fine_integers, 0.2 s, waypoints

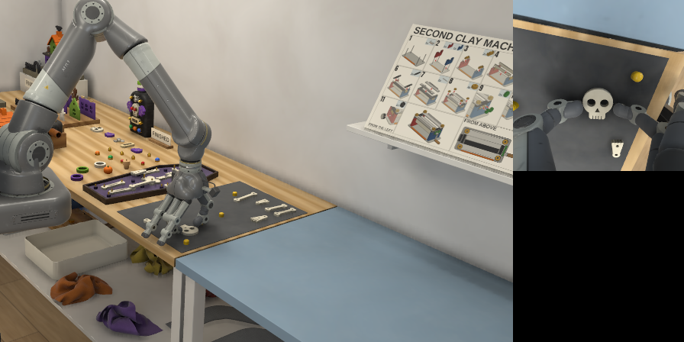R 456 -167 9, 0 0 -100, -94 -33 0, 47, tips 0 -37 158, 30 124 157, 0 34 160, -30 125 157. Base. Camera -275 -1666 786, 50 80 -34, 86 -51 7
45632,-16711,881,25579,-18198,10,4735,0,-3666,15818,3034,12435,15703,0,3399,16027,-3034,12478,15696,0,0,0

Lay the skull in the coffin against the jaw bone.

45650,-16614,865,25581,-18200,16,3975,0,-3265,15818,3034,12440,15697,0,2949,16027,-3034,12448,15704,2,1,-2
